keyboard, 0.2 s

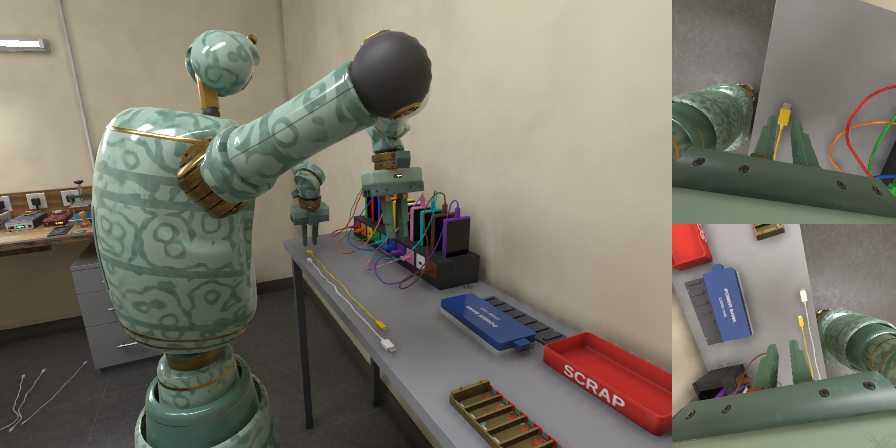R 110 213 704, 7 98 -18, -94 0 -35, 17. L -98 362 1129, -7 98 18, 94 0 35, 21. Base. Camera 406, -1 26 96, 100 4 0

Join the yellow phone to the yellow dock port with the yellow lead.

R> a12 f29 s8 k8 l3
